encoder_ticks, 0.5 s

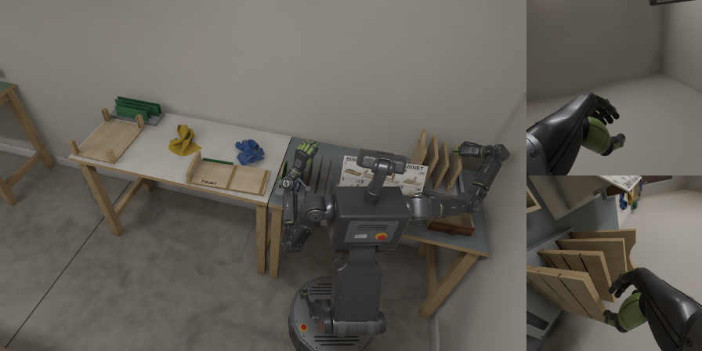R joints 39 66 14 60 -91 92 68, 481 -625 254, 68 -21 -70, 31 95 1, 32, tips 15 24 124, 24 70 125, 6 70 125, -10 40 66, -22 39 60. L joints 2 12 12 130 -43 34 94, 398 171 375, 68 -69 25, 19 -17 -97, 28, tips 15 -25 124, 22 -69 125, 4 -69 125, -13 -69 122, -28 -71 110. Torso joints 460. Base. Camera -921 460 1528, 70 -2 -71, -1 -100 1
2495,2797,2207,2732,1013,3091,2827,32,15,24,124,24,70,125,6,70,125,-10,40,66,-22,39,60,2071,2180,2187,3525,1559,2430,3114,28,15,-25,124,22,-69,125,4,-69,125,-13,-69,122,-28,-71,110,460,0,0,2048

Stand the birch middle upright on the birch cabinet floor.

2488,2791,2211,2726,1007,3088,2815,31,15,24,124,24,70,125,6,69,125,-10,40,66,-21,39,60,2071,2180,2187,3525,1559,2430,3114,28,15,-25,124,22,-69,125,4,-69,125,-13,-69,122,-28,-71,110,460,0,0,2048
